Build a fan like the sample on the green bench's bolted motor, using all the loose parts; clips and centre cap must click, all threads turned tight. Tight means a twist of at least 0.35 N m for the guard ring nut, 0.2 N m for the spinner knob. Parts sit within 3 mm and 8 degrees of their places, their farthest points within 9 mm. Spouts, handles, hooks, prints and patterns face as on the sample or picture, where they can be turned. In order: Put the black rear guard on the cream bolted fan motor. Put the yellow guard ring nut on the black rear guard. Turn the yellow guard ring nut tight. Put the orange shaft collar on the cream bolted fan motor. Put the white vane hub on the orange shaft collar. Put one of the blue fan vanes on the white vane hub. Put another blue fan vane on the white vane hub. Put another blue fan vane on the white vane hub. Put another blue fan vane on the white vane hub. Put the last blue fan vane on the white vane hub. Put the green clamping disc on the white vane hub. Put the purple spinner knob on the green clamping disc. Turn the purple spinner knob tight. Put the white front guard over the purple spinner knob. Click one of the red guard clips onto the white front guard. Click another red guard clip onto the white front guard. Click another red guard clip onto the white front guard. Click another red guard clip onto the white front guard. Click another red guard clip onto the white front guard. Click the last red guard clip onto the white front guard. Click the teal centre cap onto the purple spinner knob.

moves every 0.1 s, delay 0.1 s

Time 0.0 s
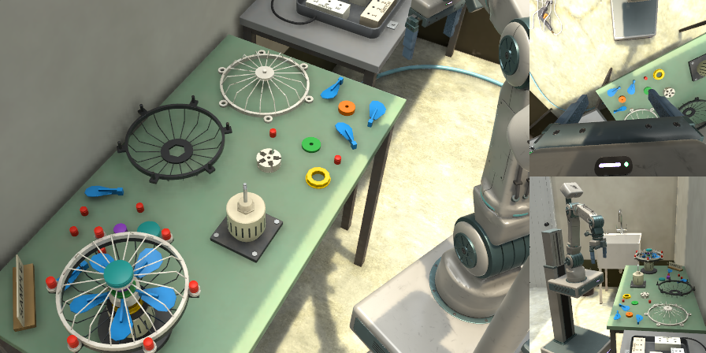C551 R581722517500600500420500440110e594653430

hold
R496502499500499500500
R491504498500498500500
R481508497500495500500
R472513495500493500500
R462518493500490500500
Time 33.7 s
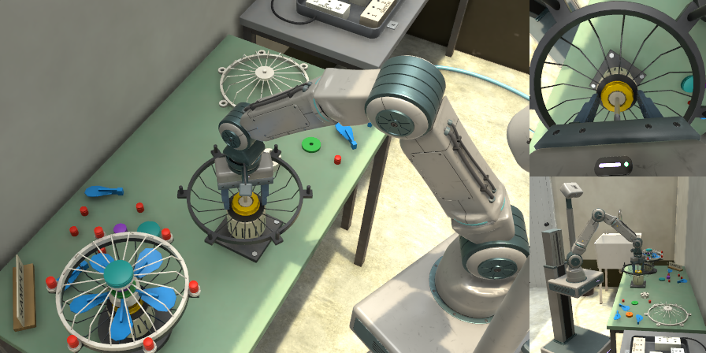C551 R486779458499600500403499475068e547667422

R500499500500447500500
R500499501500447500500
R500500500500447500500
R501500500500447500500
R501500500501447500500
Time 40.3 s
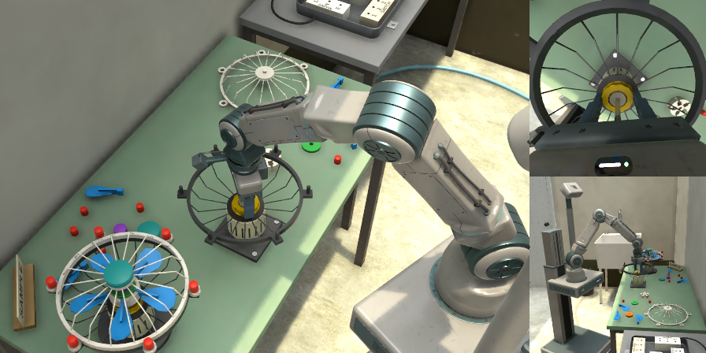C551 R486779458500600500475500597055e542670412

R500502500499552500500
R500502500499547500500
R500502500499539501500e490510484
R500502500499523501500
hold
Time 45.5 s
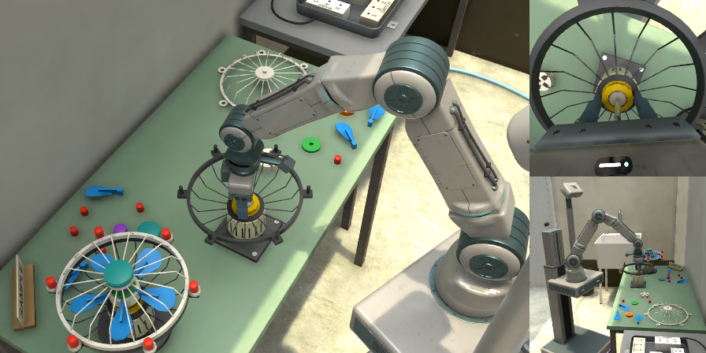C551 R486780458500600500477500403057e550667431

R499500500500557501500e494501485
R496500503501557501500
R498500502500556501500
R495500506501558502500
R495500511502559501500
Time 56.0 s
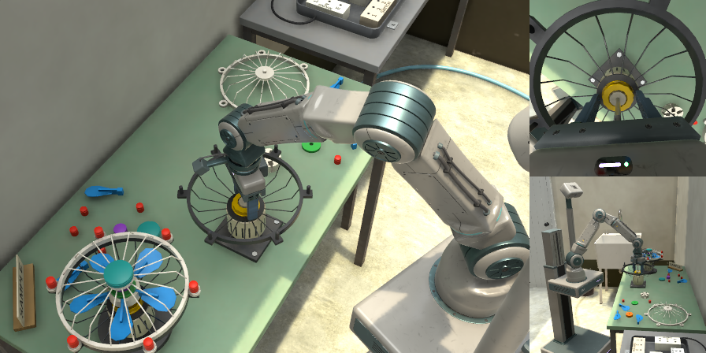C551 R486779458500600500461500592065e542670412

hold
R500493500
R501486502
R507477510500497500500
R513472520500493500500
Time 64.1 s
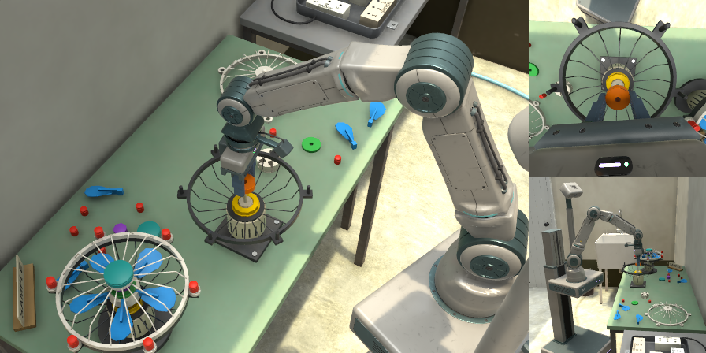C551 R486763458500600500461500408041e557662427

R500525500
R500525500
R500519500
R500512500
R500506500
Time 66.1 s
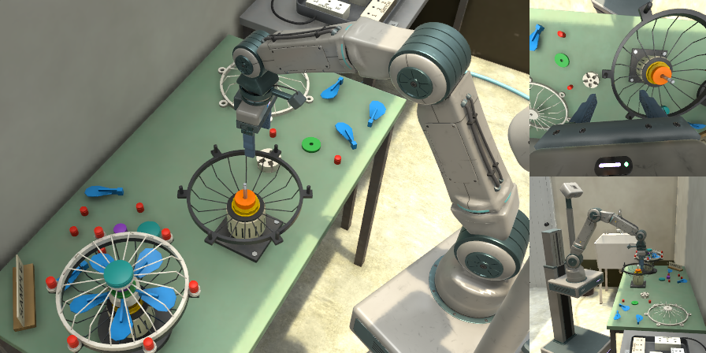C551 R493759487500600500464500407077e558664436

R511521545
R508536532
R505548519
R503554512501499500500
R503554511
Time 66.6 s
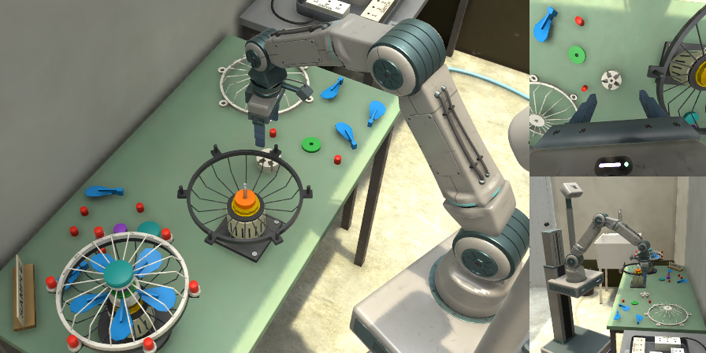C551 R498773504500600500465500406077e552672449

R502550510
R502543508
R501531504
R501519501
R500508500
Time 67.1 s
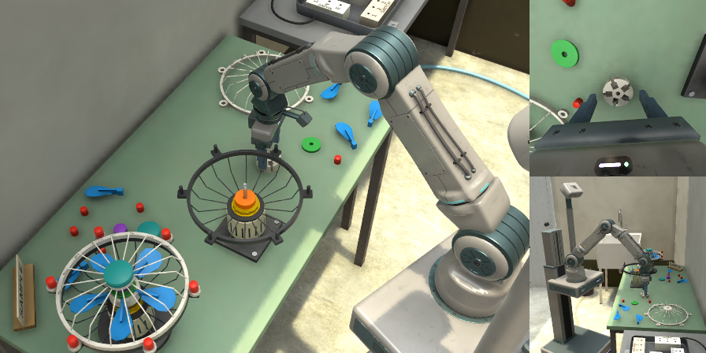C551 R499798509500600500466500406077e545682458

R500502500
hold
hold
R500502500
R500506500
R500509500
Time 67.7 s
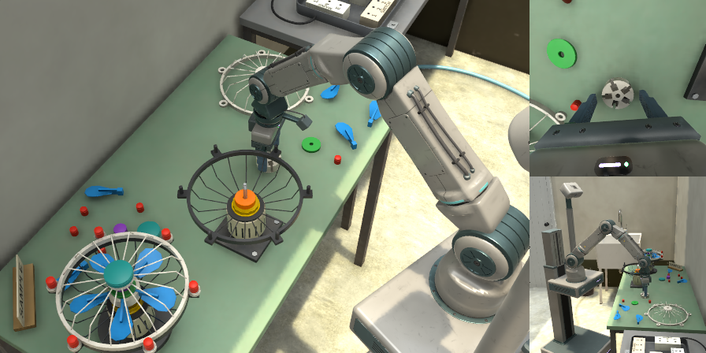C551 R499799509500600501466500406077e544683459

R500510500
R500509500
R500507500
hold
hold
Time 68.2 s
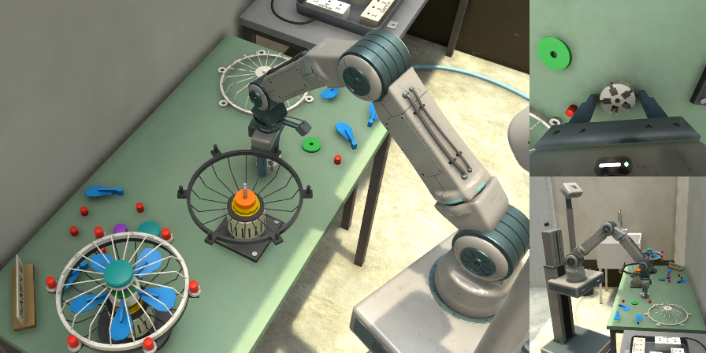C551 R499804509500600500466500406077e543685460

R501500500500500500460
R500500500500500500460
R500500501500500500460
R500500500500500500490
R501499500500500500490
R500495500500500500490
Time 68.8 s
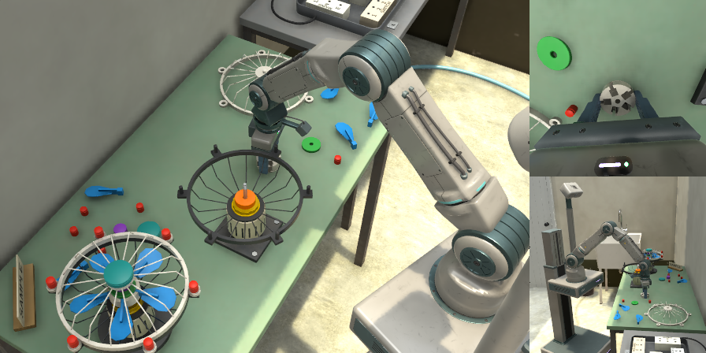C551 R499804509500600500466500406058e543686460

R500488500
R499476498
R499465495
R498455492
R498450490499501500500
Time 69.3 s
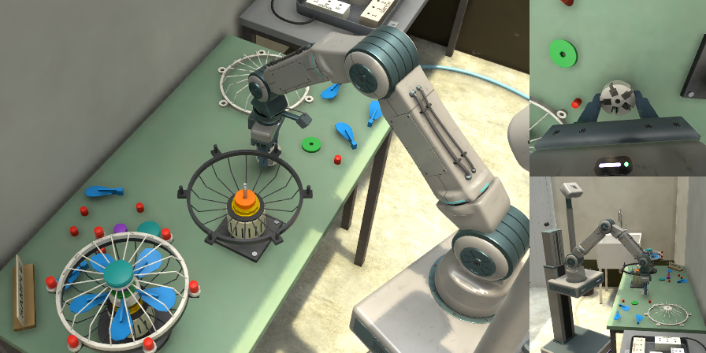C551 R498795508500600501466500406058e545681457

R498447489e514478478
R498448488500501500500
R496450483500502500500
R494455477
R491464467500502500500
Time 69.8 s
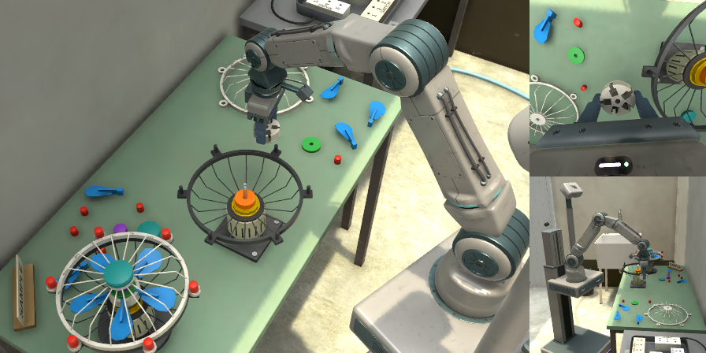C551 R497768502500600500464500407058e553669446

R489475458500503500500
R488486452500504499500
R488494449499504499500
R487497448499504500500
R488498449500504500500
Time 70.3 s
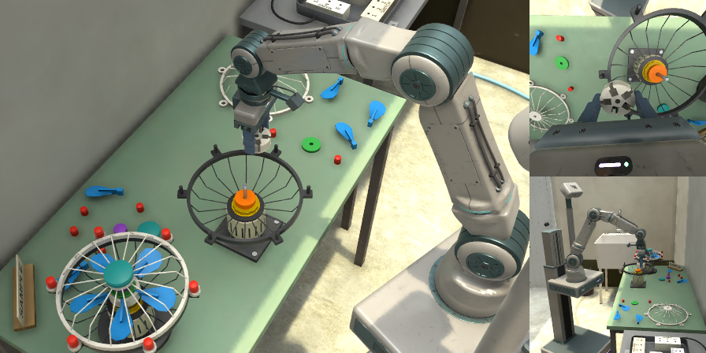C551 R491756480500600500459500409058e558663434

R489499454500504500500
R491502463500503500500
R494507478
R498510491
R500507499
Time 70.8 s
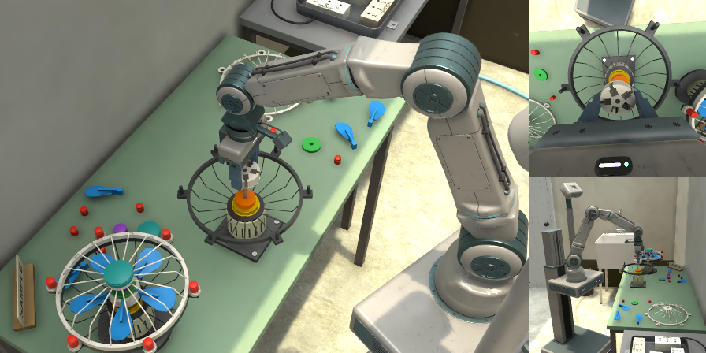C551 R486757458500600501453501412058e559661426

R500502501
hold
R500500500
hold
R500502500
R500505500
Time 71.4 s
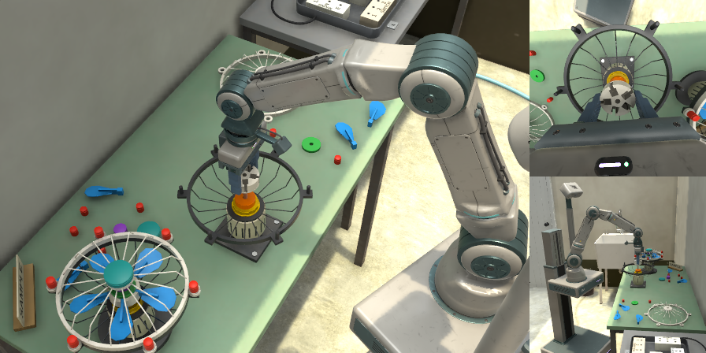C551 R486759458500600500453500411058e558661426

R500506500
R501507500
R501511500
R500515500
R500519500
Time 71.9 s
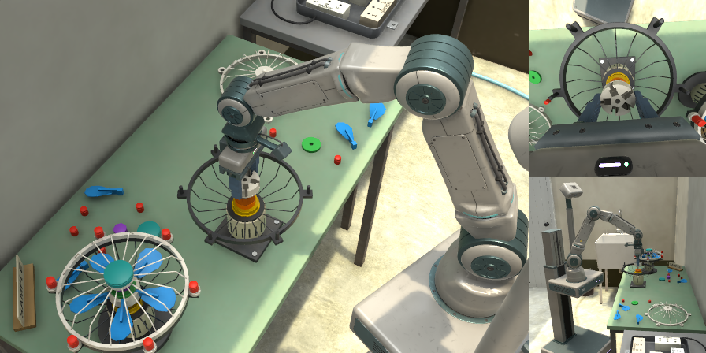C551 R486764458500600500453500411058e557662427

R500520500
R500516500
R500510500
hold
R501501500500500501511
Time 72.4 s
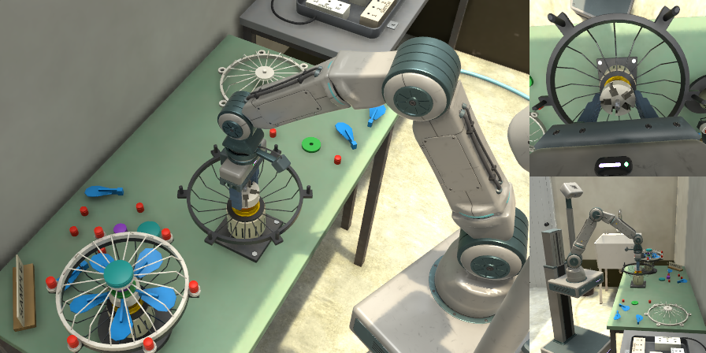C551 R486772458500600500454500411058e553664428

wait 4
R500500500
hold
hold
R500494500
R500486501
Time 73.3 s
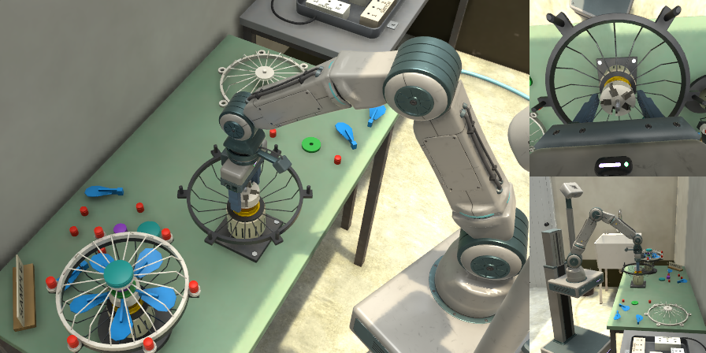C551 R486772458499600500454500411069e554664428

R501474503
R504466507500498500500
R512472522499492500500
R519484538498486501500
R523495548497483502500
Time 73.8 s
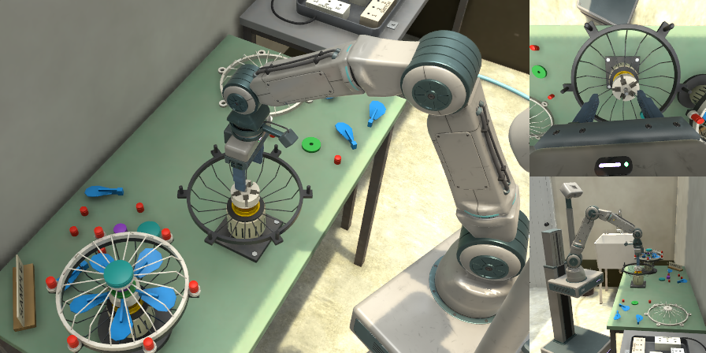C551 R488759462499600500458500409069e560661428

R524500549497483502460
R524503549498483502460
R524504550499482503461
R525505550498482503500
R525506549498483503500
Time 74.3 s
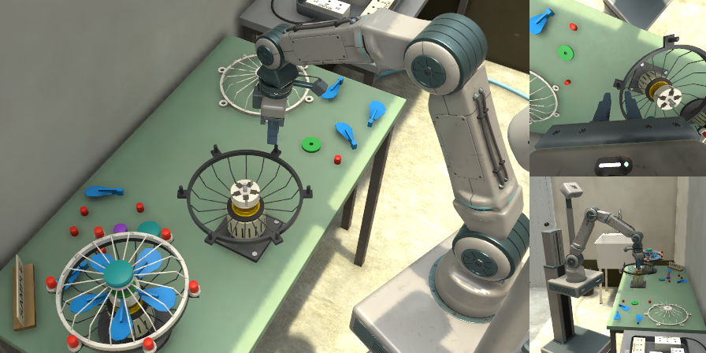C551 R502759490495600494491494401013e564662439

R524511548499483503500e500511527
R523514548499483503500e499513528
R523518547499483503500
R523520547499484503500
R524522546499484504500
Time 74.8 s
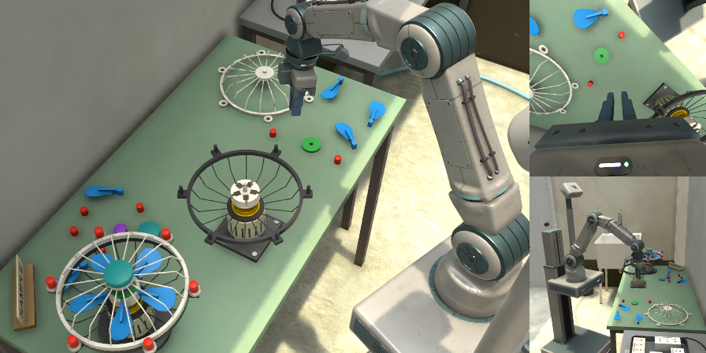C551 R515766516493599489522491403013e564668455

R523522545500484504500
R523522546500484504500
R522521545500484504500
R523522545500484504500
R522522545500484504500
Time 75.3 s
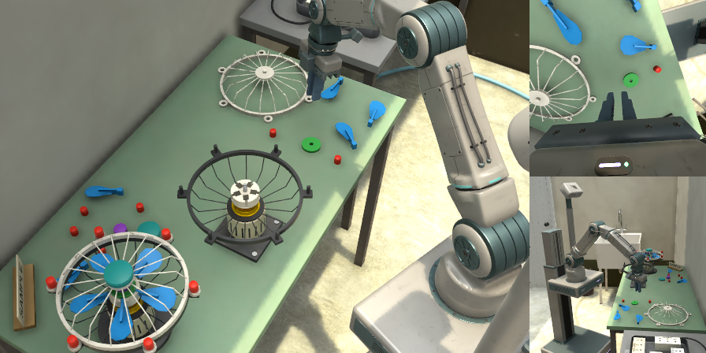C551 R527778540490598485550493414013e568681475

R522522546499484504500
R522521546500484505500
R523522546500485505500
R522521544500485505500
R520522541500486504500
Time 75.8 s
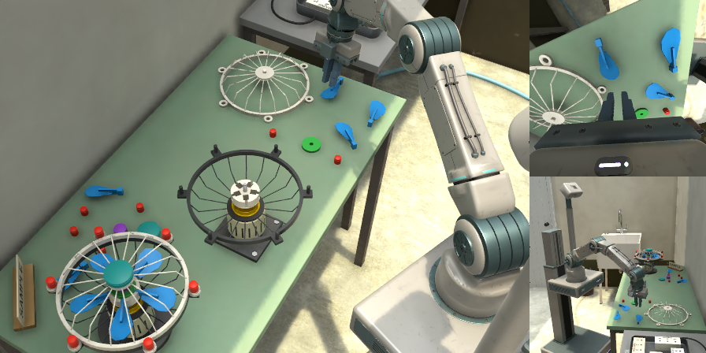C551 R539789564486597481573497432013e574702494

R516520534501489504500
R509517520501494502500
R504513508501498501500
R501507502
R500502501500500500500
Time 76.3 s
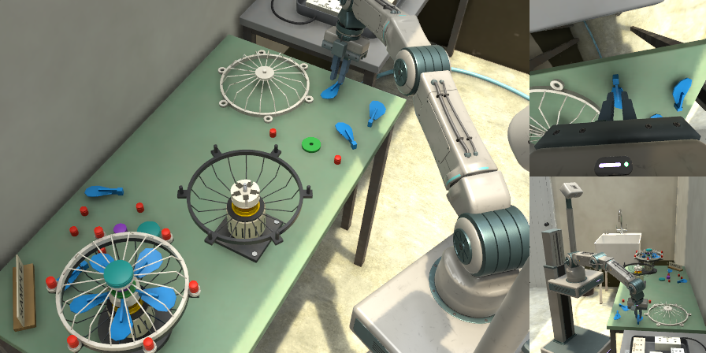C551 R545799575485597479582500442013e577727504

hold
hold
R500503500
R500506500
R499508500500499500500
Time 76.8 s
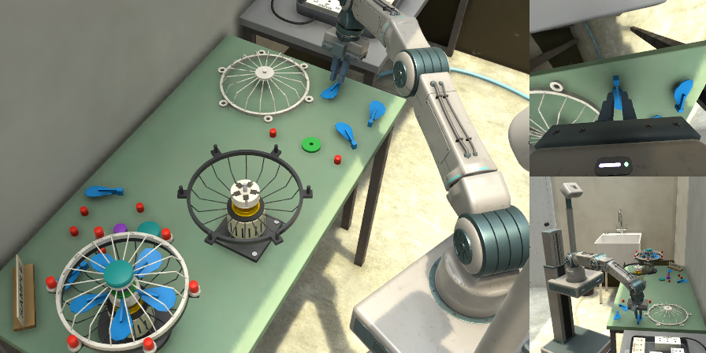C551 R545799576485597479582500442013e577728504

R499506500
R500504500
R500501500
hold
hold
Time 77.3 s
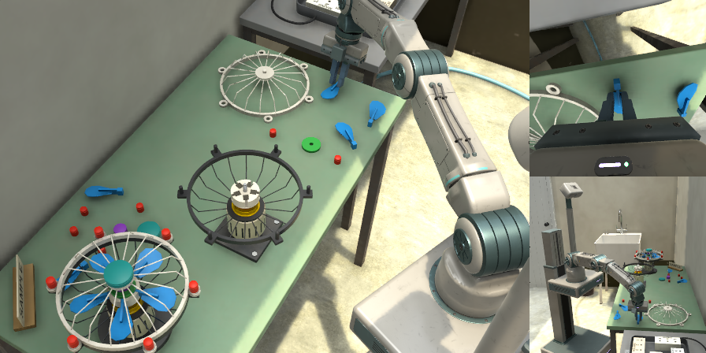C551 R545802575485597479582500443013e577730504

R500500500500500500494
hold
R500500500500500500497
hold
hold
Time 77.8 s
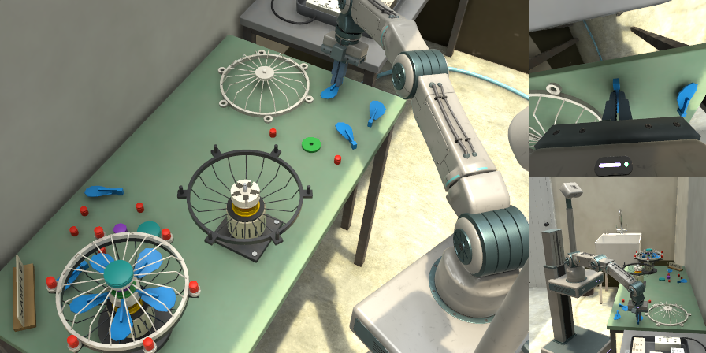C551 R545802576485597479582500443003e577730504

hold
R500497500
R500492500
R497485494501499500500
R493478483501498500500
R487474471500496500500
R483474462500494500500
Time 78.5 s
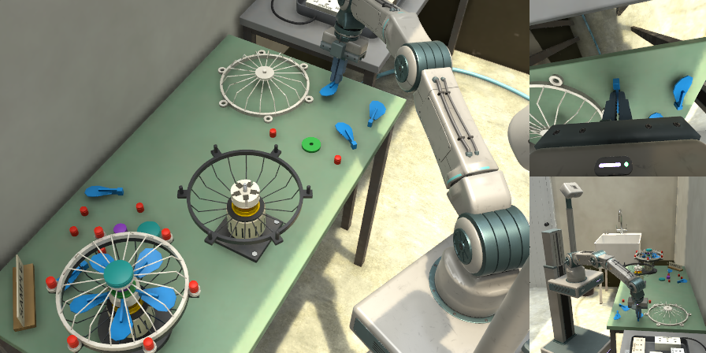C551 R543796573485597479583501444003e577720502

R481476457500493500500
R480475454500493499500e492451471
R481475455500493499500e491457470
R480475456500493500500
R481475456500493500500
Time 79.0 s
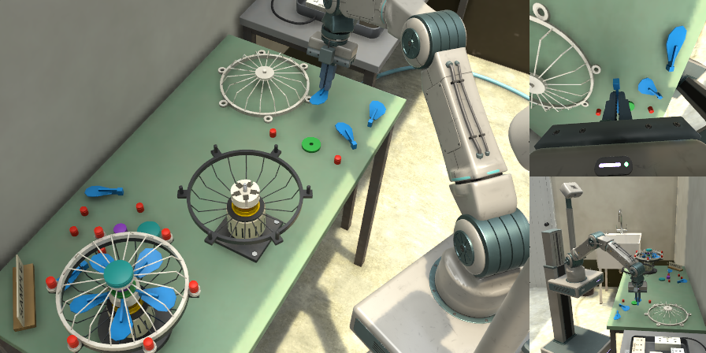C551 R533783551489597479589501455003e574694488

R481475456500493500500
R480475455500493500500
R480475455500493500500
R481475456499492499500
R481475456499492499500
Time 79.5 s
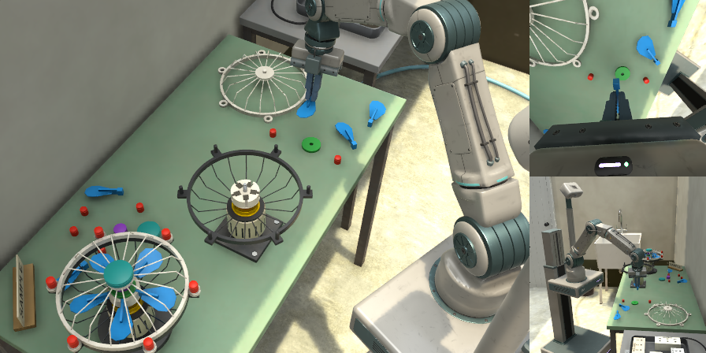C551 R523770527491597478594501466003e573677473

R480476456499493500500
R480477455500493500500
R479480454500493500500
R479484453499493500500
R479489452499492500500
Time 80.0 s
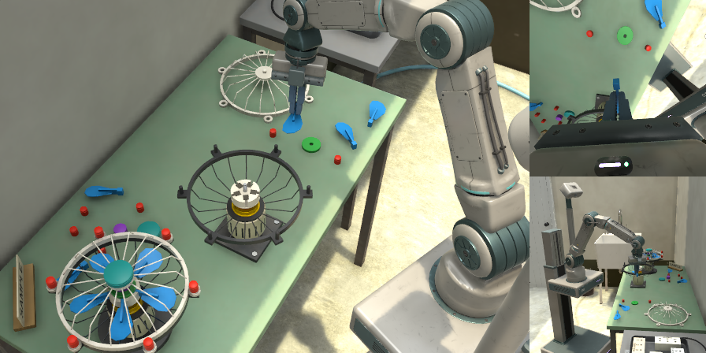C551 R512758504495597477598500479003e572667458

R479494451499492500500
R478497450500492500500
R478498451500492500500
R478498451499492500500
R478498451499492500500
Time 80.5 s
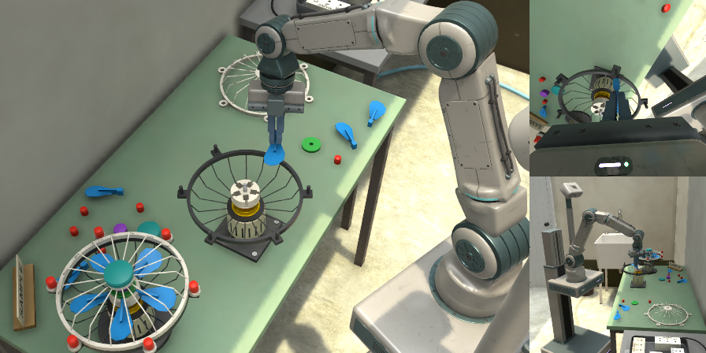C551 R501754478498597476600500494003e570663448

R478499451499492500500
R478499450499492500500
R481505457499493500500
R486515469499495501500
R492521481
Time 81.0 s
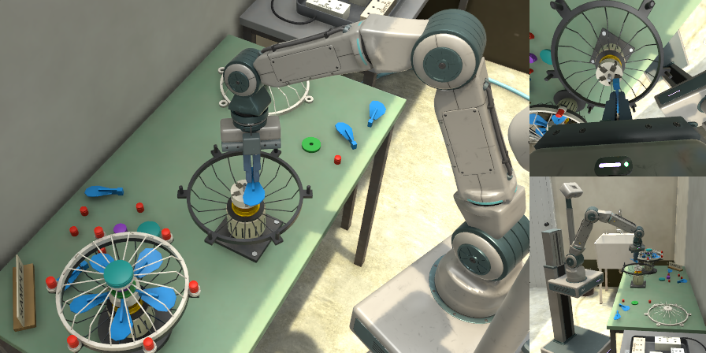C551 R489754452502597475600500508003e565662442

R496519492
R499512499500500500500
hold
hold
hold
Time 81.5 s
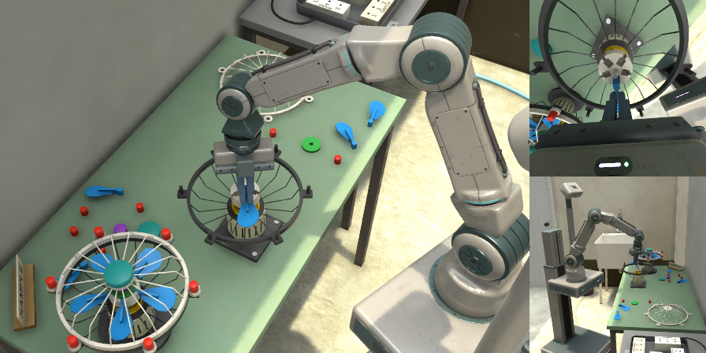C551 R487762448502597474599500510003e561664443

hold
R500502500e498500497
R501505500499500500500
R501506499
R500505501
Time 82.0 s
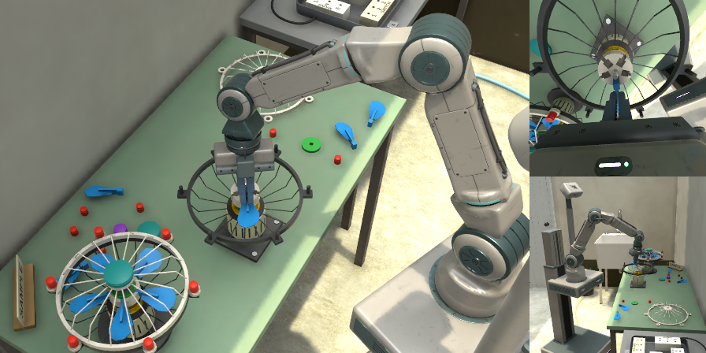C551 R487763448502597474599500510003e561664443

hold
R500501500
hold
hold
R500504500
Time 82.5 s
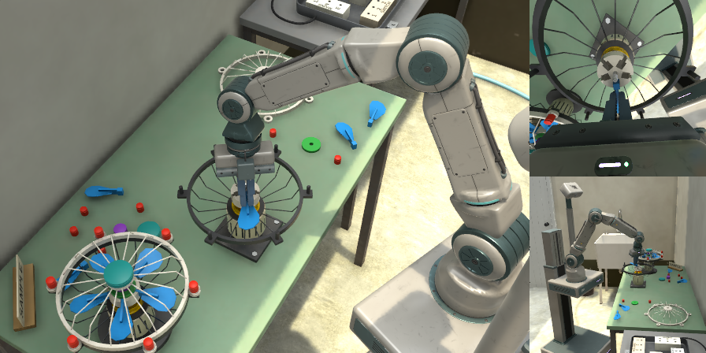C551 R487765447502596474599501510003e560665443

R500507500
R500509500
R501508500
R501505500
R500502500500500500510
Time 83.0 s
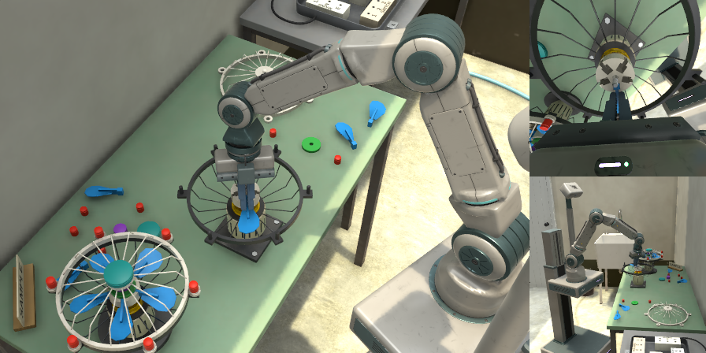C551 R487768447502596474599500510003e559666444

R500500500500500500506
hold
hold
hold
hold
R500494500
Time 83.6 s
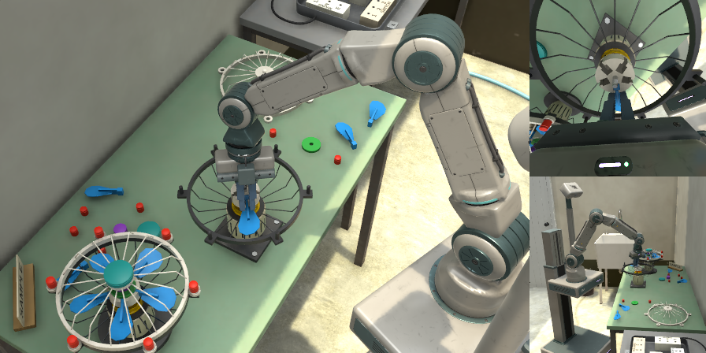C551 R487768447502596474599500510009e559666444

R501487501
R504477505501501500500
R509471512502502499504
R520478525504503498500
R531490538506505498500
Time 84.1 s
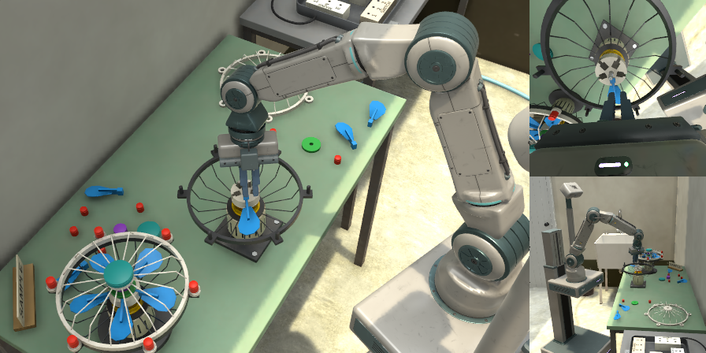C551 R490758451502597476600500509013e563663442

R536499545506507497500
R537501545507507497500
R536505545507506498500
R536507544507506498500
R535511544507507498500
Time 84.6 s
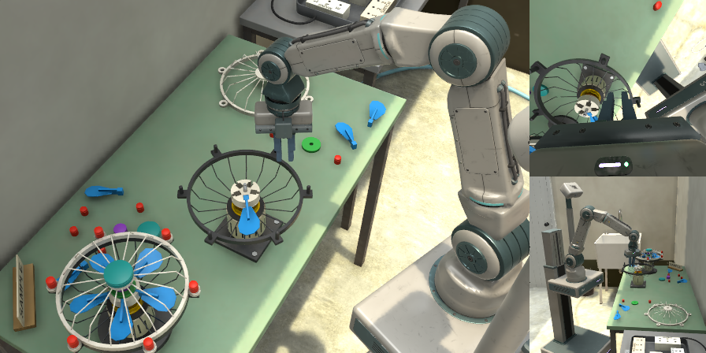C551 R508759474504599487600495497013e572659441

R534514544507507498500
R534518543507506498500
R534521542507506498500
R533522541507506499500
R533523541507506499500
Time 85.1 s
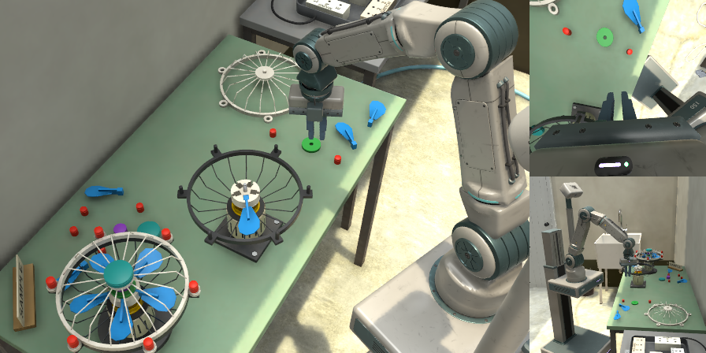C551 R527767497507600498598493484013e576660446

R533522541507506499500
R532522541507506499500
R532522541507506500500
R533523541507506500500
R533522541507506500500e497511520
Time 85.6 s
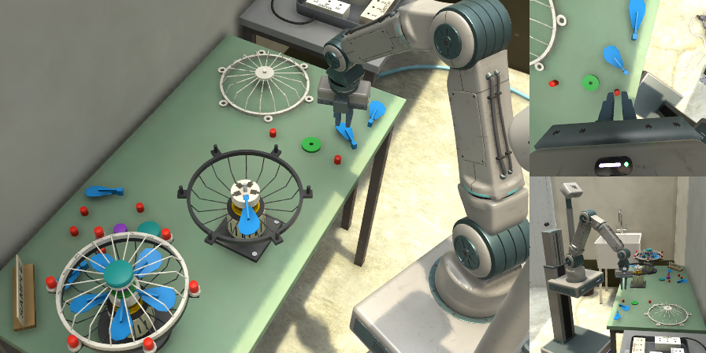C551 R544779518508599509596495473013e577664455

R533522541507506500500e497513521
R532522541507506500500e499515522
R532522540507506500500e502516524
R529521536507505500500
R524520530506504500500
